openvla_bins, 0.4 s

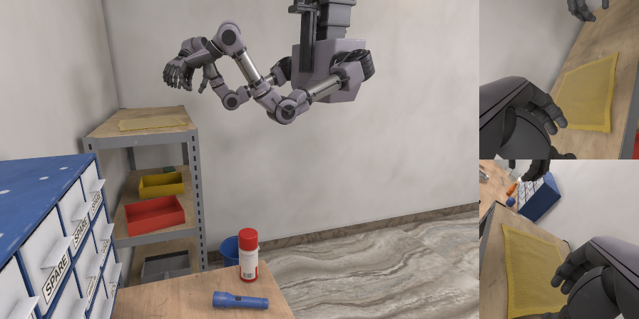R -291 -344 1224, -20 96 20, -27 14 -95, 32, tips 15 23 125, 23 70 125, 5 70 125, -13 70 122, -33 71 109. L -161 -257 954, -21 96 21, 89 27 -36, 32, tips 15 -23 124, 23 -70 126, 5 -70 125, -13 -70 122, -33 -72 110. Base. Camera 1492, -2 -95 -31

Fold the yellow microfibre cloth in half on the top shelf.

122 168 120 140 113 101 86 128 128 128 128 128 128 128 128 128 128 128 128 128 128 128 99 155 163 135 162 114 85 128 128 128 128 128 128 128 128 128 128 128 128 128 128 128 128 128 128
